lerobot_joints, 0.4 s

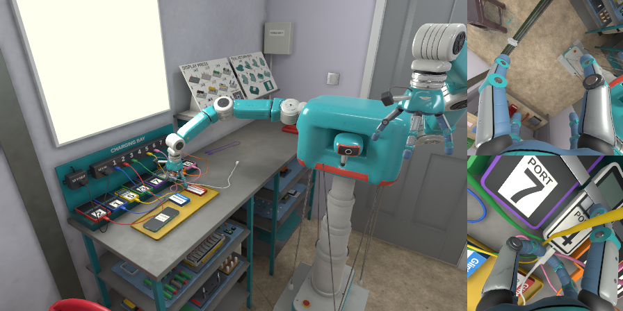R joints 55 84 -84 59 -80 61 -12, 402 -715 37, 0 -19 -98, -100 3 -1, 4, tips 0 -7 111, 83 0 117, 0 10 111, -84 0 117. L joints 127 36 -104 31 -52 113 -69, 536 223 488, 0 -1 -100, 0 -100 1, 126, tips 0 73 123, 73 0 123, 0 -73 123, -73 0 123. Torso joints 514. Base. Camera 1256 223 741, -75 -51 -42, -55 83 -2
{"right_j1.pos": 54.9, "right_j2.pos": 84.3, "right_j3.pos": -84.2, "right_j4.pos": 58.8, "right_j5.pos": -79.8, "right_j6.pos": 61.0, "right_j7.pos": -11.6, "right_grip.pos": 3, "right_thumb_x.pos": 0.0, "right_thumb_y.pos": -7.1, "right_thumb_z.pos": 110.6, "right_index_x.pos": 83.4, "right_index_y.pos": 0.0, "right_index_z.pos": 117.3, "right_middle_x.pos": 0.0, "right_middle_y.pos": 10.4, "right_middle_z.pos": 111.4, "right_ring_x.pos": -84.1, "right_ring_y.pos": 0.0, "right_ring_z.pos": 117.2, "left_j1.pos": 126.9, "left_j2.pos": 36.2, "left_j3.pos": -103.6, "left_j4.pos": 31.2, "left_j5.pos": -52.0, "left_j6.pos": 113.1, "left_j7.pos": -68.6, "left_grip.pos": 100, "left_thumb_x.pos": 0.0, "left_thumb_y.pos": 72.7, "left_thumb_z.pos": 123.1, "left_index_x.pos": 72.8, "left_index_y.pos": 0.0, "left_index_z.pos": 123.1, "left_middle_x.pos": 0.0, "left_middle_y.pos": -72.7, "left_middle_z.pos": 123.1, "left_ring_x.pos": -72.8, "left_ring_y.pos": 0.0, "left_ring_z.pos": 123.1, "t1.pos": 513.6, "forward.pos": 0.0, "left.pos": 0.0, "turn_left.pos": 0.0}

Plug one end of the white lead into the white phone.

{"right_j1.pos": 54.2, "right_j2.pos": 84.5, "right_j3.pos": -84.2, "right_j4.pos": 58.0, "right_j5.pos": -79.7, "right_j6.pos": 60.5, "right_j7.pos": -12.5, "right_grip.pos": 0, "right_thumb_x.pos": 0.0, "right_thumb_y.pos": 15.7, "right_thumb_z.pos": 83.5, "right_index_x.pos": 78.2, "right_index_y.pos": 0.0, "right_index_z.pos": 120.2, "right_middle_x.pos": 0.0, "right_middle_y.pos": -21.9, "right_middle_z.pos": 68.0, "right_ring_x.pos": -77.3, "right_ring_y.pos": 0.0, "right_ring_z.pos": 120.9, "left_j1.pos": 126.9, "left_j2.pos": 35.6, "left_j3.pos": -103.7, "left_j4.pos": 30.6, "left_j5.pos": -52.0, "left_j6.pos": 113.4, "left_j7.pos": -68.6, "left_grip.pos": 100, "left_thumb_x.pos": 0.0, "left_thumb_y.pos": 72.7, "left_thumb_z.pos": 123.1, "left_index_x.pos": 72.8, "left_index_y.pos": 0.0, "left_index_z.pos": 123.1, "left_middle_x.pos": 0.0, "left_middle_y.pos": -72.8, "left_middle_z.pos": 123.1, "left_ring_x.pos": -72.8, "left_ring_y.pos": 0.0, "left_ring_z.pos": 123.1, "t1.pos": 513.5, "forward.pos": 0.0, "left.pos": 0.0, "turn_left.pos": 0.0}
